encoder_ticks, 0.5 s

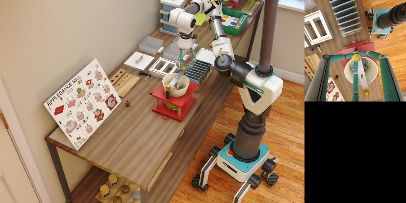R joints 69 135 -28 128 -49 98 130, 246 -383 997, 0 0 -100, 49 87 1, 21, tips 0 -14 198, 20 7 199, -12 10 199. Torso joints 156. Base. Camera 1375 553 2119, -50 -53 -69, -73 69 0
2834,3582,1735,3509,1490,3162,3528,21,0,-14,198,20,7,199,-12,10,199,156,0,0,2048

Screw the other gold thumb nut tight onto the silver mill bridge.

2840,3572,1738,3507,1488,3172,3515,23,0,-15,198,20,6,199,-14,11,198,156,0,0,2048
